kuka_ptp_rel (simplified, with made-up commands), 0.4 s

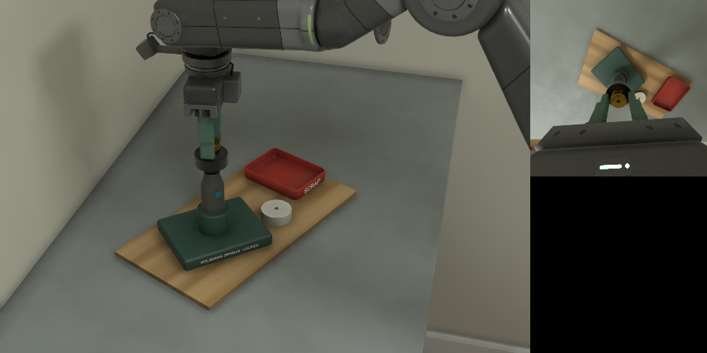R joints 12 51 49 0 81 163, 683 -196 187, 0 0 -100, 9 -100 0, 34. Torso joints 479. Camera 356 798 828, 20 -81 -56, -97 -24 0

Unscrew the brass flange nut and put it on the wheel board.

PTP_REL {A1 -0.04, A2 -0.08, A3 0.14, A4 -0.14, A5 -0.18, A6 2.43}
GRIP(0.5)
